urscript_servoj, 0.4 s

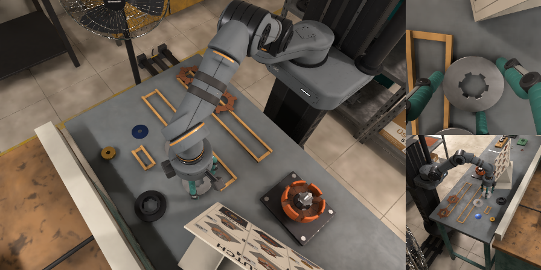R joints 19 -39 47 75 -19 75 40, 597 106 16, -11 0 -99, 66 75 -8, 86. Torso joints 708. Base. Camera 787 338 752, -34 -39 -85, -79 62 3
servoj([0.3302, -0.6884, 0.8275, 1.3053, -0.3292, 1.3177, 0.6960])
rq_move(84)
set_torso([0.708])
set_base([0.000, 0.000, 0.0000])

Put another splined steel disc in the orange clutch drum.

servoj([0.3183, -0.6776, 0.8170, 1.2949, -0.3475, 1.3509, 0.6897])
rq_move(103)
set_base([0.000, 0.000, -0.0001])
